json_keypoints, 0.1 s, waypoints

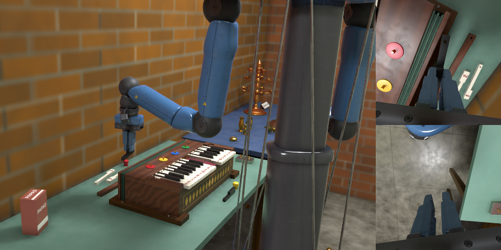R 405 -158 186, 0 0 -100, 24 97 0, 15. L 250 506 183, 0 0 -100, 28 96 0, 10. Base. Camera -1197 371 677, 96 -5 -27, -4 -100 4
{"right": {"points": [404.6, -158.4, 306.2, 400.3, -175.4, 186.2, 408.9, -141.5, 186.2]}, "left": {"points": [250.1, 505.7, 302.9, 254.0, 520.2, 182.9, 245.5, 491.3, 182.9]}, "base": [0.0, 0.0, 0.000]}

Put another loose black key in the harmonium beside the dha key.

{"right": {"points": [403.1, -157.4, 306.3, 400.2, -174.6, 186.3, 408.8, -140.7, 186.3]}, "left": {"points": [281.7, 471.8, 303.8, 287.6, 480.6, 183.8, 276.4, 463.7, 183.7]}, "base": [-0.3, 0.3, 0.001]}
